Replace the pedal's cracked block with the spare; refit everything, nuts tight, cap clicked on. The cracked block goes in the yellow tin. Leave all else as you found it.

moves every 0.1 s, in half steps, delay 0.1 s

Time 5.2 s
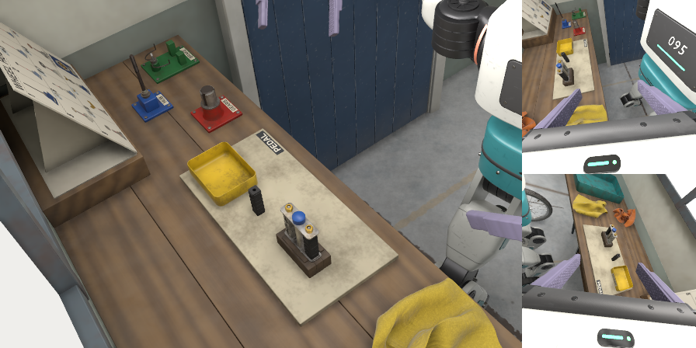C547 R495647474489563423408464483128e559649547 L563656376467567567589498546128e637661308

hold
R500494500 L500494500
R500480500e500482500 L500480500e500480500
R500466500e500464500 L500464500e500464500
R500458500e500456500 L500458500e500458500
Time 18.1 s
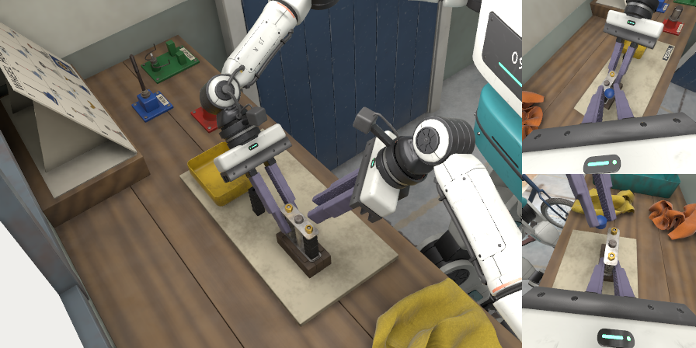C547 R485700402539571441417500444018e507635497 L498683396435573522531500595022e564656315

L558572491498500497500
R500500500 L530590495
L511596498501500497500
L503586501
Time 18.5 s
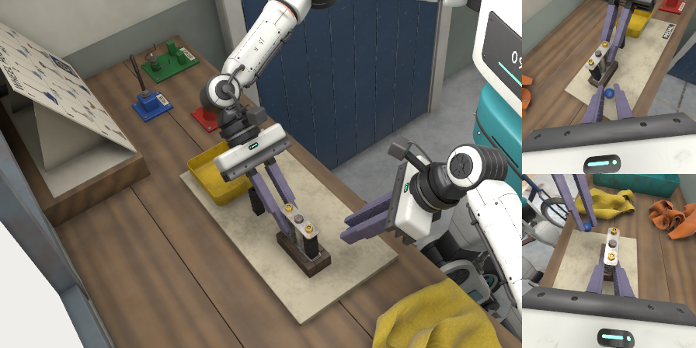C547 R485700402539571441417500444018e507635497 L508699395436574521531500595022e573663311

L501568502
L500544500
L499526498
hold
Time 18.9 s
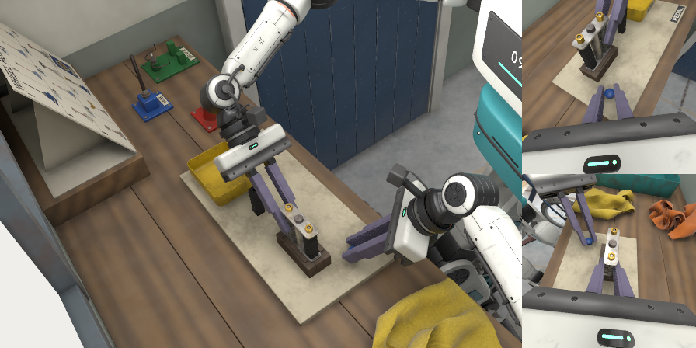C547 R485700402539571441417500444018e507635497 L508711395437574521531500595022e577671311

L500504500
hold
hold
R500500500500500500522 L502504499500500500514
hold
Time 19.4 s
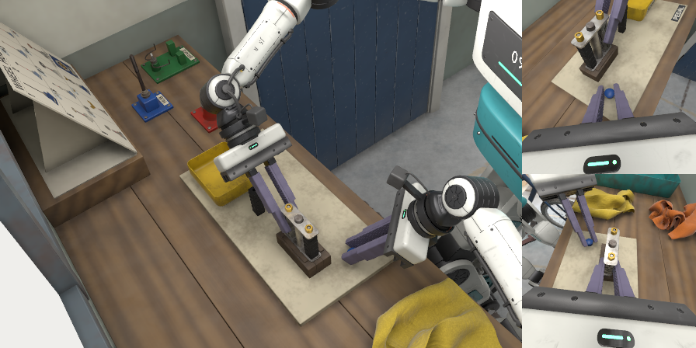C547 R485700402539571441417500444018e507635497 L508712395436574521531500595022e578671311

L502504499499500498500
hold
hold
hold
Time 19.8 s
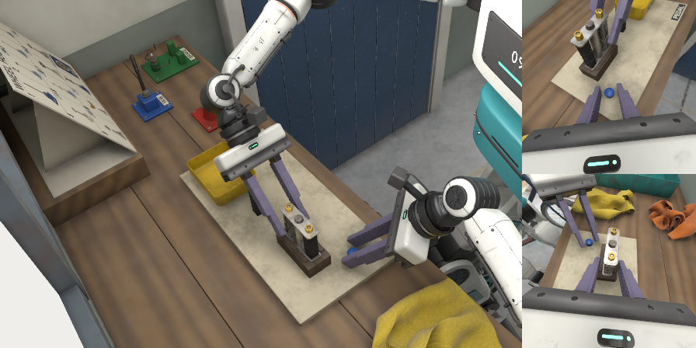C547 R485700402539571441417500444040e507635497 L509712395436574521531500595036e578671311

R495492508 L498486501498508497500e493478493
R487476520 L499462503497520492500e490454485
R477460534 L502450506493540485500
R472450544499500498500 L505456508487566480500
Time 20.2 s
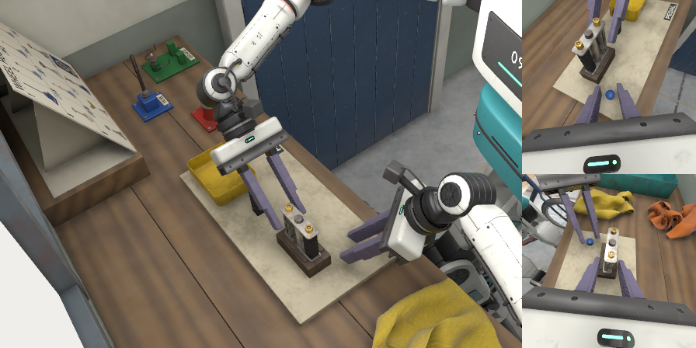C547 R483697405539571441417500444040e507634498 L509707395442577526542500591036e577667309

R468446549495500496500 L506462506482582476500
R464446554491500494500 L507462503479588478500
R465450553488500493500 L509460503474592481500
R472462544488500493500 L508460502470594486500
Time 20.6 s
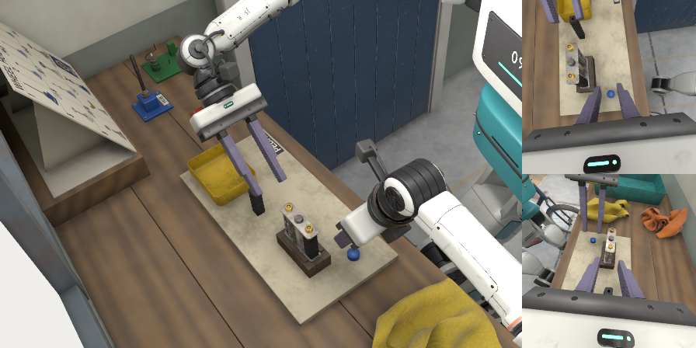C547 R476685416541567438417500445040e508632502 L509698396476589539586501551036e571653309

R480476532491500494500 L505462497467594493500
R491490515 L502462492466594498500
L495462489467594504500
L489466490472594511500
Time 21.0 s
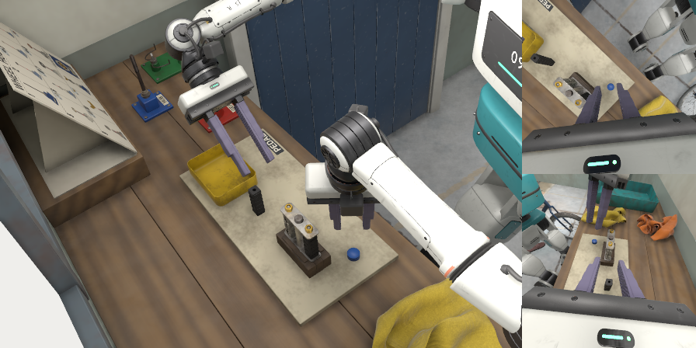C547 R472680422543562434417500445040e508633504 L510690395503598522599501483036e556642322

R501500497500500500500 L483470492476594515500
L476474492483596514500e484452534
R500500500 L470480493488598510500e488458529
L463486495492598510500e491480523
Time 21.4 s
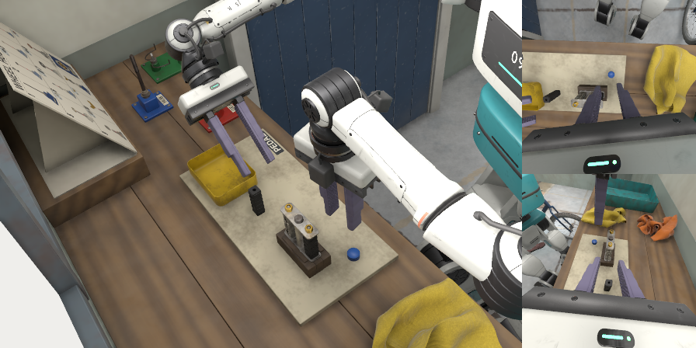C547 R472680422544562434417500445040e508633503 L506683393503600503563501422036e550633332

L459494495496598505500e489494524
L455498496499600503500
L456498498499596503500
L463500498499584503500
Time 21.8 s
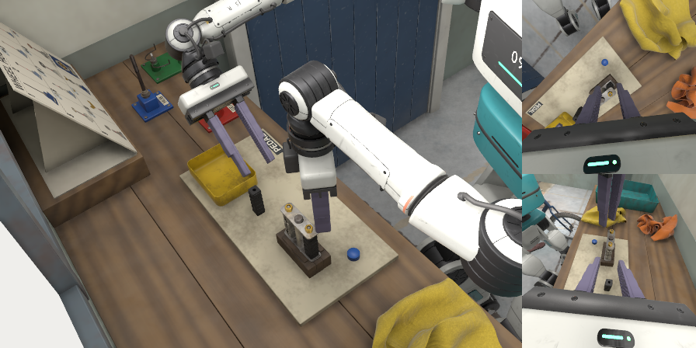C547 R472680422543562434417500445040e508633503 L497682392500600500494500400036e547630338

L471500500498566501500
L486500500500534500500
L496500500500510500500
L499500498
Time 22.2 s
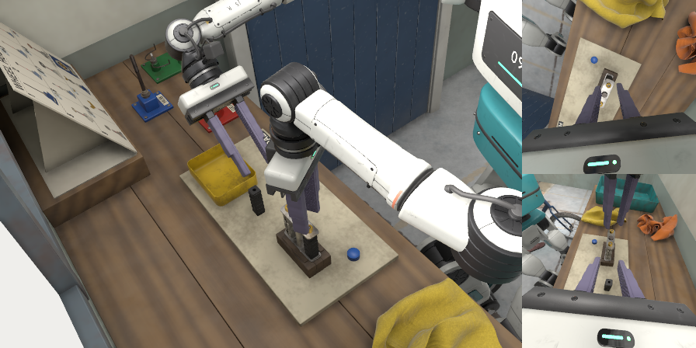C547 R472680422543562434417500445040e508633503 L492682392500600500457500410036e545630342

hold
L500506500500498500481
L501520502
L501530502
L500530500
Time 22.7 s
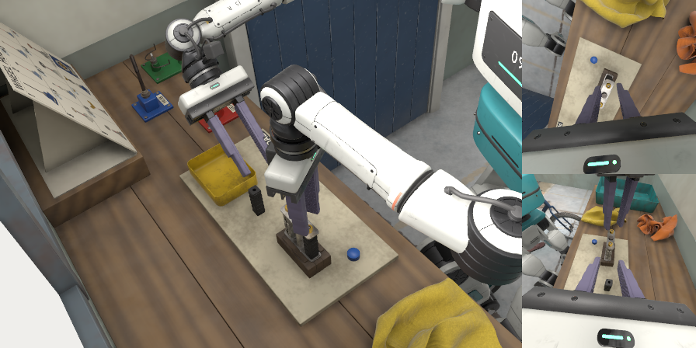C547 R472680422543562434417500445040e508633503 L492684392500600500457500410036e545631342

L502524499
hold
L500502500
hold
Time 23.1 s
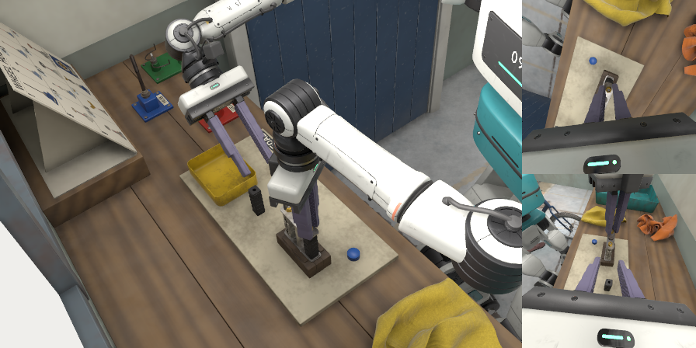C547 R472680422543562434417500445040e508633503 L492688392500600500457500410017e545634341

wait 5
L503498501
hold
hold
hold
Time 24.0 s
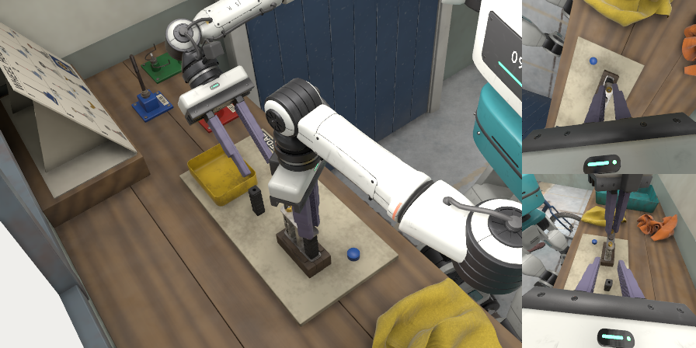C547 R472680422543562434417500445040e508633503 L492688392500600500457500410017e545634341

L500500500501500502483
hold
hold
hold
L501500502499488498500
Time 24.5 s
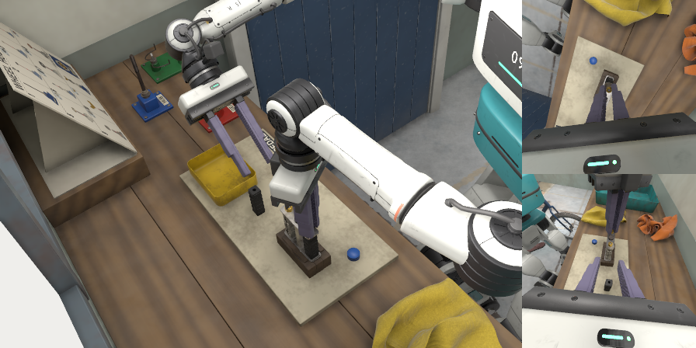C547 R472680422543562434417500445040e508633503 L492688392499600500457500410013e546634340

L501500502499448498500
L500500500500410500500
L500500500500394500500
L500500500500392500500
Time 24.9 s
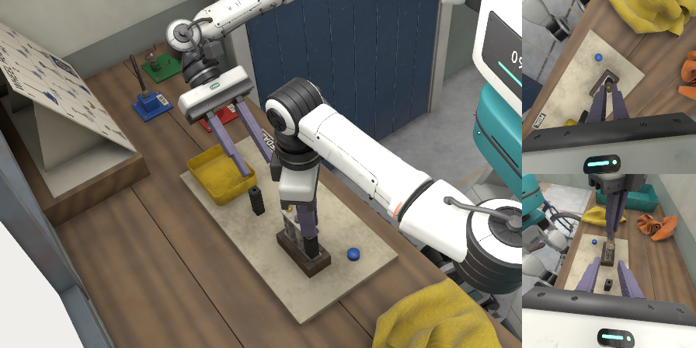C547 R472680422543562434417500445040e508633503 L492688392500600500492500400013e546633340

L499500498500392500500
L499500498500394500500
L500500500500394500500
L500500500500392500500
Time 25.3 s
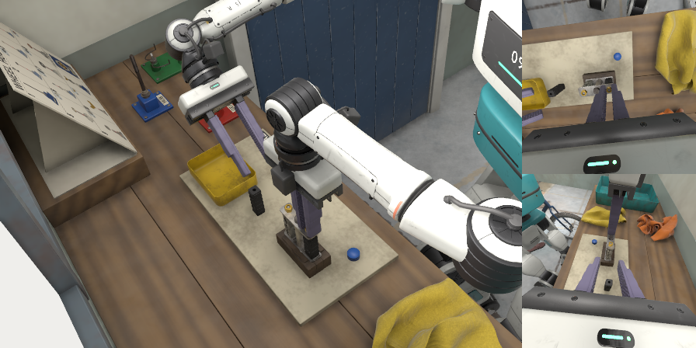C547 R472680422543562434417500445040e508633503 L492688392500600500566500425013e546633341

L500500500500392500500
L500500500500392500500
L502500499500394500500
L502500499500394500500
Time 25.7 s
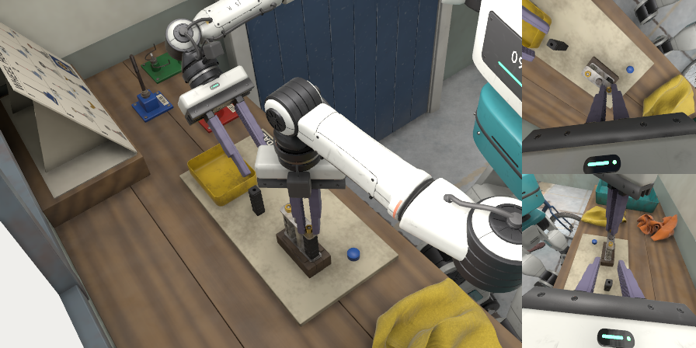C547 R472680422543562434417500445040e508633503 L492688392500600500600500496013e546633341

L500500500500392500500
L500500500499392498500
L500500500500392500500
L502500499500394500500
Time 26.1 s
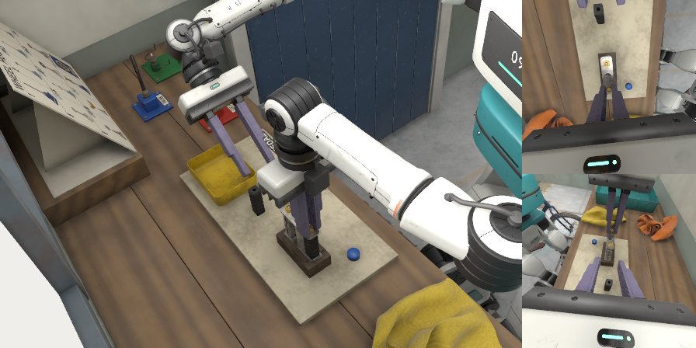C547 R472680422543562434417500445040e508633503 L492688392500600500572500569013e546632341

L502500499500394500500
L501500502500392500500
L501500502500392500500
L501500502502394499500
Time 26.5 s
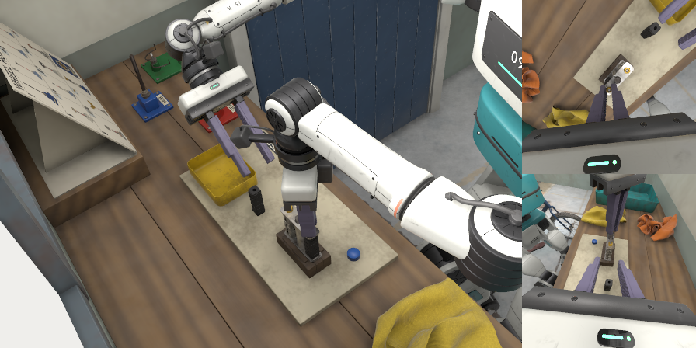C547 R472680422543562434417500445040e508633503 L492688392500600500500500600013e546631340

L501500502502394499500
L500500500500392500500
L500500500500392500500
L500500500500392500500
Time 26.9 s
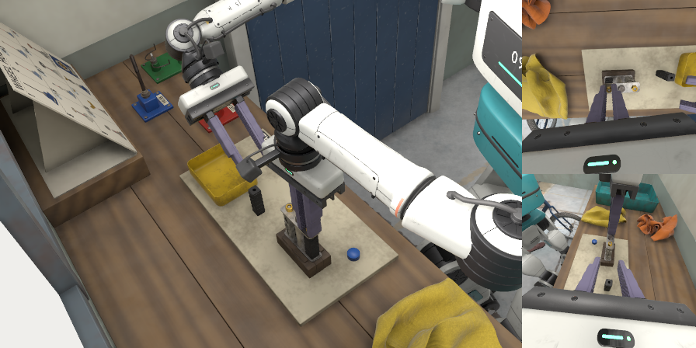C547 R472680422543562434417500445040e508633503 L492688392500600500428500569013e546631340

L500500500500392500500
L498500501500406500500
L498500501500446500500
hold
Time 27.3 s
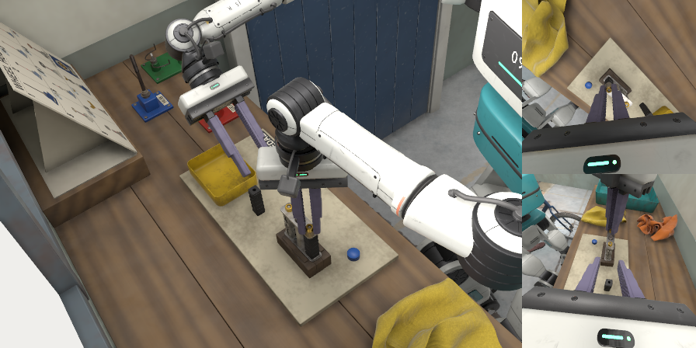C547 R472680422543562434417500445040e508633503 L492688392499600500400499500013e546630340

hold
L500500500500500500510
L500500500500500500504
hold
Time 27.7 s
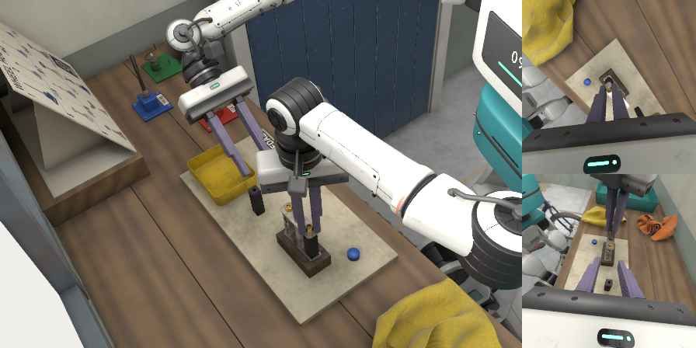C547 R472680422543562434417500445040e508633503 L492688392499600500400499492013e546630340

hold
hold
hold
hold
L500494500
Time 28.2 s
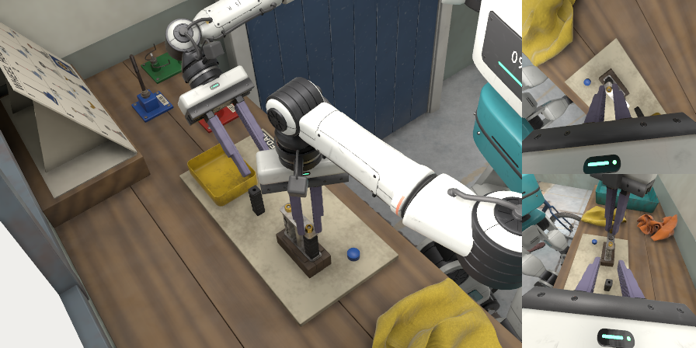C547 R472680422543562434417500445040e508633503 L492688392499600500400499492017e546630340

L500488500500502500500
L500488500500532500500
L500494500500574500500
L500500500500600500500
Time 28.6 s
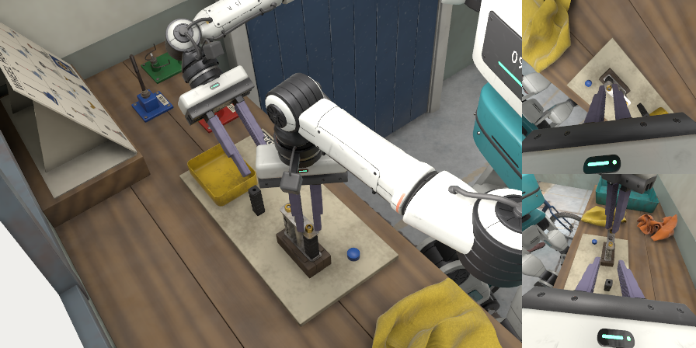C547 R472680422543562434417500445040e508633503 L492686392499600500400499509017e546629340

L500500500500608500500
L500500500500608500500
L501500502500606500500
L501502502500606500500
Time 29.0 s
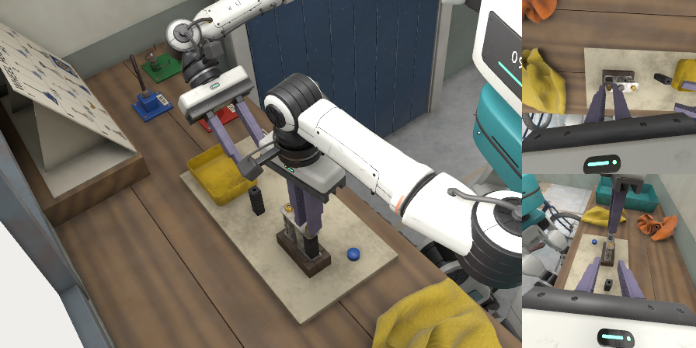C547 R472680422543562434417500445040e508633503 L492686392500600501437500578017e546630340

L500500500500608500500
L499500498500608500500
L500500500500608500500
L500500500500606500500
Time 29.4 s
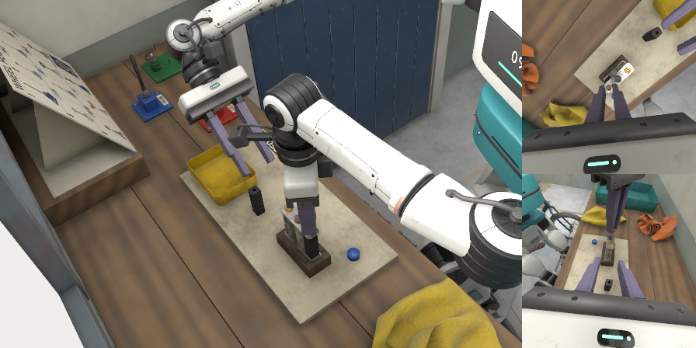C547 R472680422543562434417500445040e508633503 L492686392501600500513500599017e546631341

L500500500500606500500
L500500500500608500500
L500500500500608500500
L500500500500606500500
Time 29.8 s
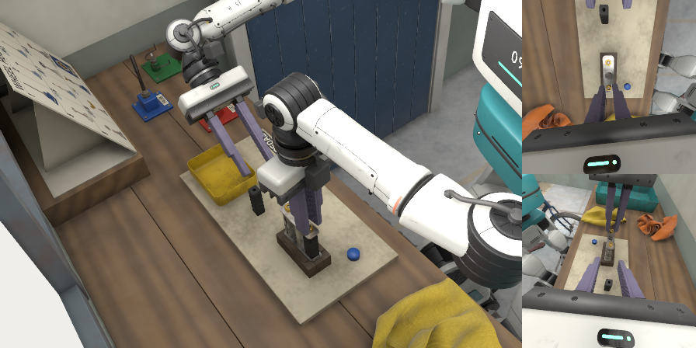C547 R472680422543562434417500445040e508633503 L492686392501600500574500567017e545631341

L500500500500606500500
L500500500500608500500
L500500500500608500500
L499500498500608500500
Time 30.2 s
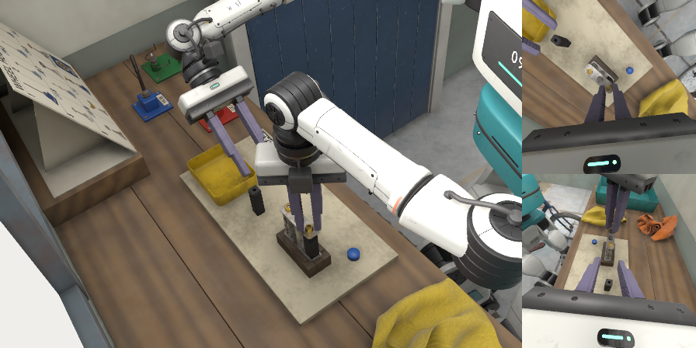C547 R472680422543562434417500445040e508633503 L492686392500600499599500483017e545632341

L499500498500606500500
L500500500500606500500
L500500500500608500500
L500500500500608500500
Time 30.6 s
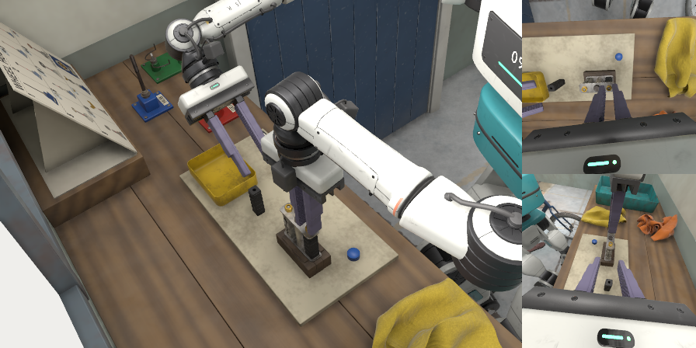C547 R472680422543562434417500445040e508633503 L492686392500600500557500418017e545632341

L500500500500606500500
L500500500500606500500
L500500500500606500500
L500506500500576500500
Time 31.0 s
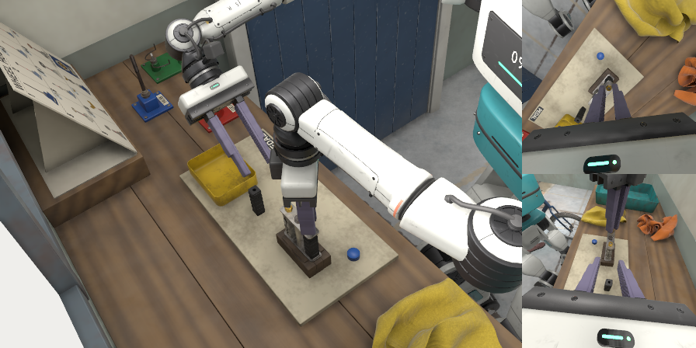C547 R472680422543562434417500445040e508633503 L492686392500600500480500402017e546633341

L500514500500534500500
L500514500
hold
hold
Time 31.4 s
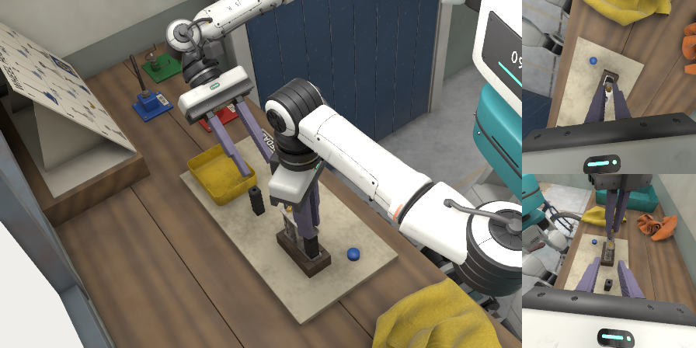C547 R472680422543562434417500445040e508633503 L492688392500600500456500410017e546634340

L500500500500500500483
hold
hold
hold
L500500500500498500500
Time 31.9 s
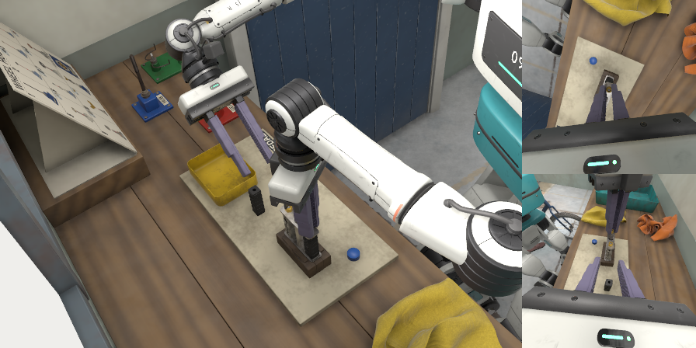C547 R472680422543562434417500445040e508633503 L492688392500600500456500410013e546634340

L500500500500468500500
L500500500500424500500
L500500500500400500500
L500500500500394500500
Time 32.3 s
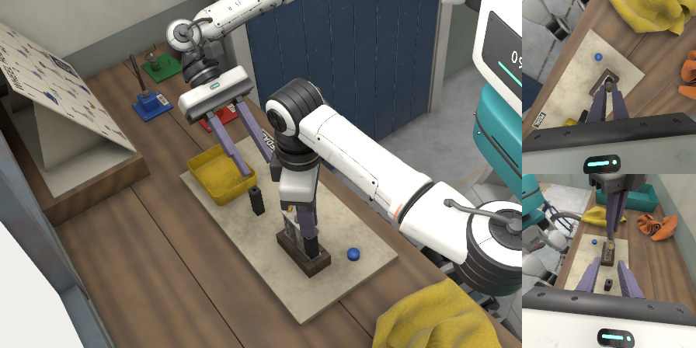C547 R472680422543562434417500445040e508633503 L492688392500600500492500400013e546634340

L500500500500392500500
L500500500500392500500
L500500500500394500500
L500500500500394500500
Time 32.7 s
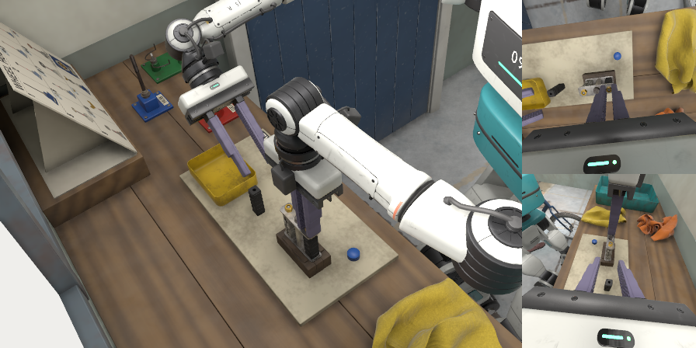C547 R472680422543562434417500445040e508633503 L492688392500600500566500425013e545634341

L500500500500392500500
L500500500500392500500
L500500500500394500500
L500500500501394502500
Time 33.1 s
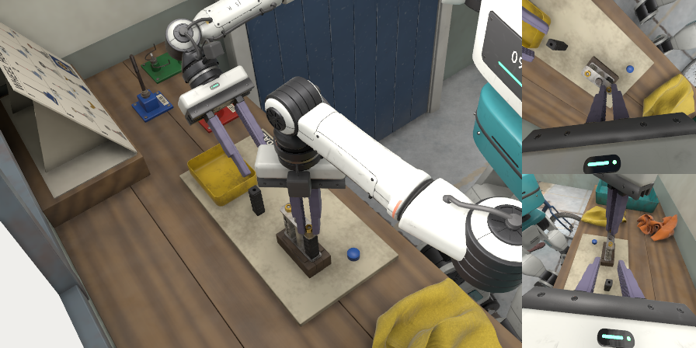C547 R472680422543562434417500445040e508633503 L492688392500600499599500486013e545633341

L500498500501392502500
L500498500500392500500
L500498500500392500500
L500500500500392500500
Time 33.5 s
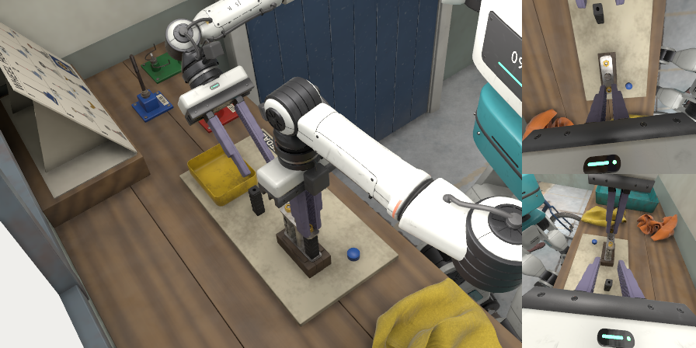C547 R472680422543562434417500445040e508633503 L492688392500600500572500569013e545633341

L500500500500394500500
L500498500500394500500
L500498500500392500500
L500498500500392500500
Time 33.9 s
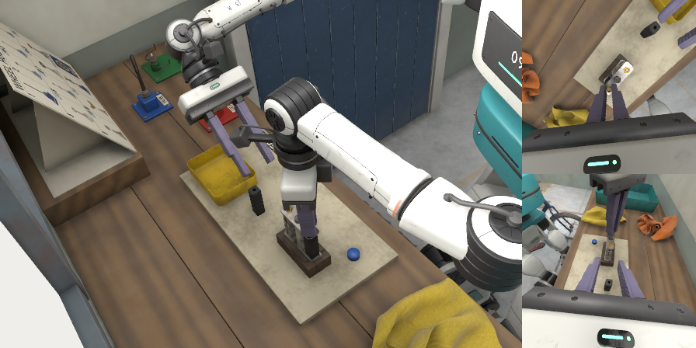C547 R472680422543562434417500445040e508633503 L492688392500600500501500600013e546632341

L500498500500392500500
L500498500500392500500
L500498500500394500500
L500498500500394500500
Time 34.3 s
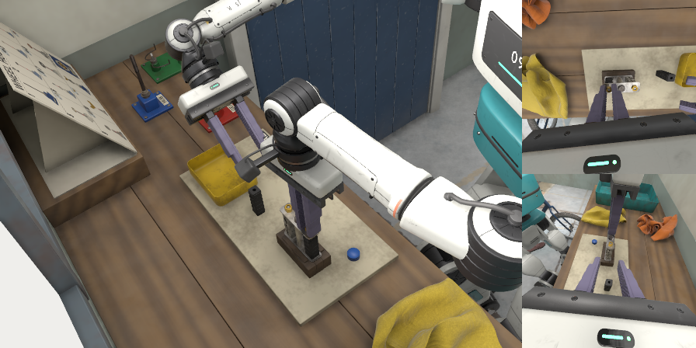C547 R472680422543562434417500445040e508633503 L492688392501600500428500569013e546632341

L500498500500392500500
L500498500500394500500
L500498500500426500500
L500498500500468500500
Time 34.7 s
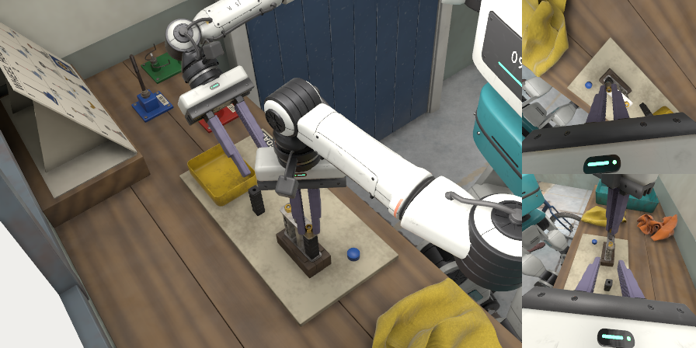C547 R472680422543562434417500445040e508633503 L492688392500600500400500500013e546631340

hold
hold
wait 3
L501498502
hold
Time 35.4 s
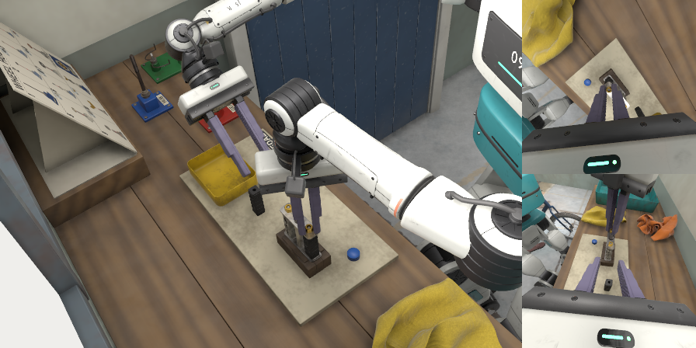C547 R472680422543562434417500445040e508633503 L492688392500600500400500493013e546631340

hold
L500498500500500500510
L500498500500500500504
hold
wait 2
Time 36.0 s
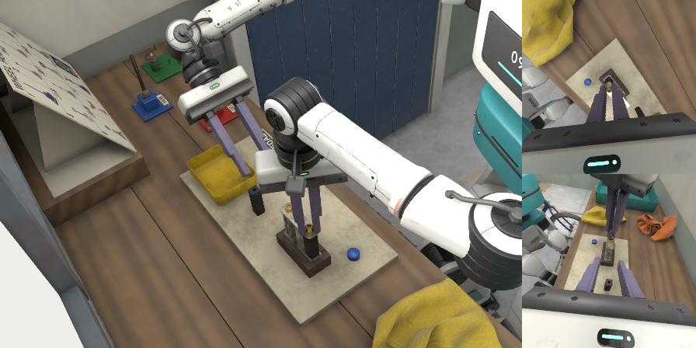C547 R472680422543562434417500445040e508633503 L492688392500600500400500493021e546631341

hold
hold
L500496500
L500490500
L500490500500532500500
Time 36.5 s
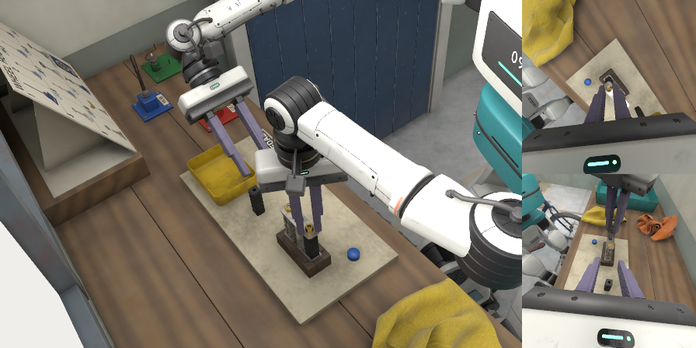C547 R472680422543562434417500445040e508633503 L492687392500600500400500493017e546631341

L500496500500576500500
L500500500500600500500
L500500500500606500500
L500500500500606500500
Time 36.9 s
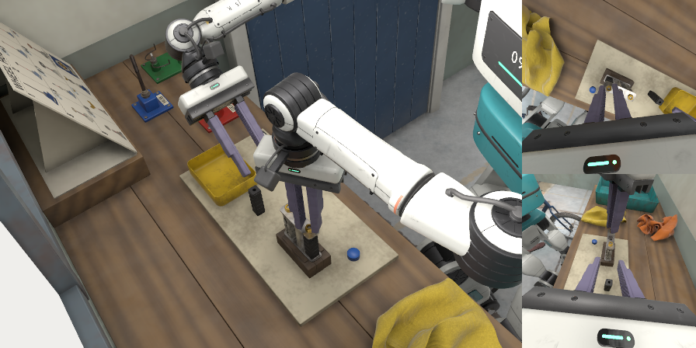C547 R472680422543562434417500445040e508633503 L492686392500600500412500547017e546630341

L500500500500608500500
L500500500500608500500
L500500500500606500500
L500500500500606500500
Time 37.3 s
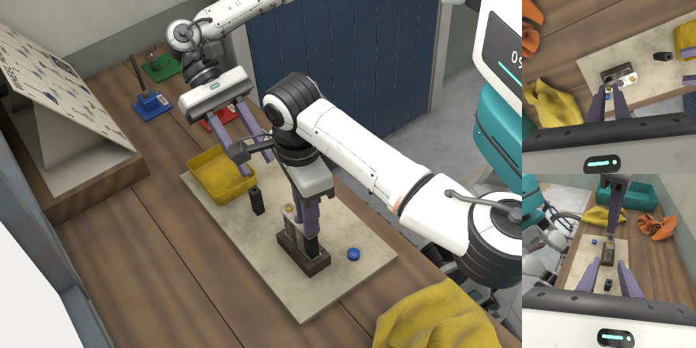C547 R472680422543562434417500445040e508633503 L492686392501600500473500596017e546631341

L500500500500608500500
L500500500500608500500
L500500500500608500500
L500500500500608500500
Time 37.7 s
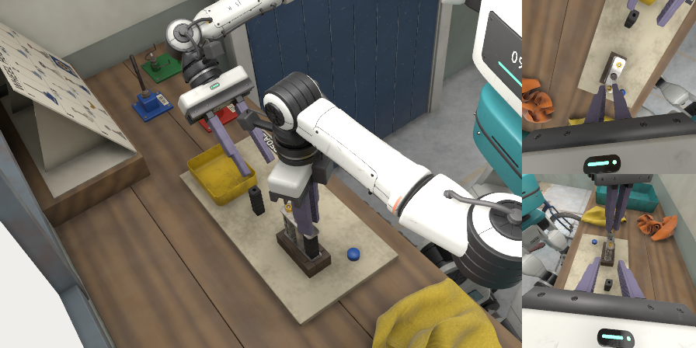C547 R472680422543562434417500445040e508633503 L492686392500600499551500586017e545632341

L500500500500606500500
L500500500502606499500
L500500500502608499500
L500500500500608500500
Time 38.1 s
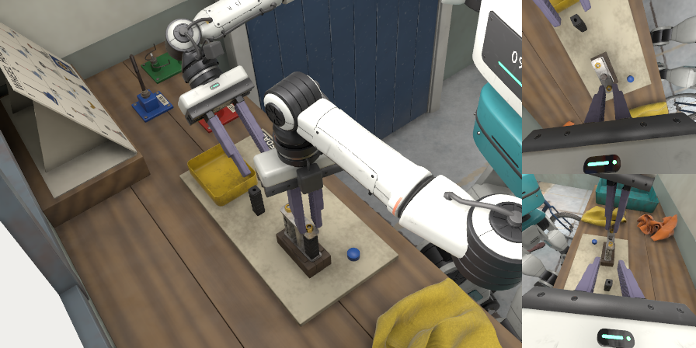C547 R472680422543562434417500445040e508633503 L492686392500600500597500523017e545632341

L502500499500606500500
L500500500500606500500
L500500500500608500500
L500500500500608500500
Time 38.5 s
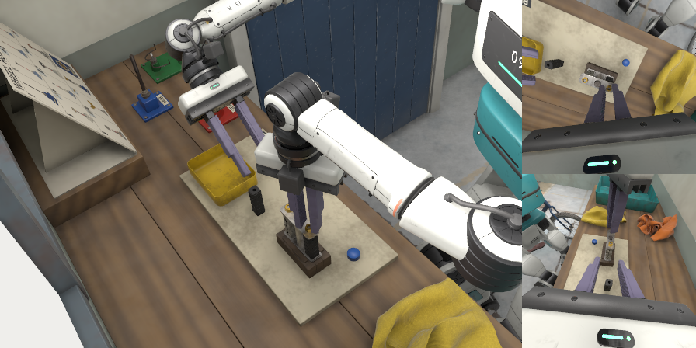C547 R472680422543562434417500445040e508633503 L492686392500600500584500446017e545633341

L500500500500606500500
L500500500500606500500
L500500500500608500500
L500500500500608500500
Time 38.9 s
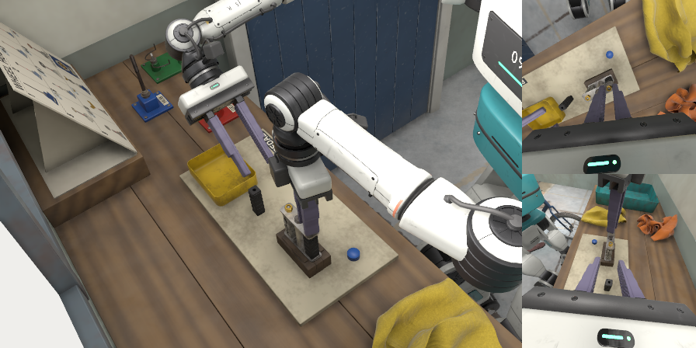C547 R472680422543562434417500445040e508633503 L492686392500600500519500402017e545633341

L500500500500606500500
L500504500500574500500
L500510500498532501500
L500510500
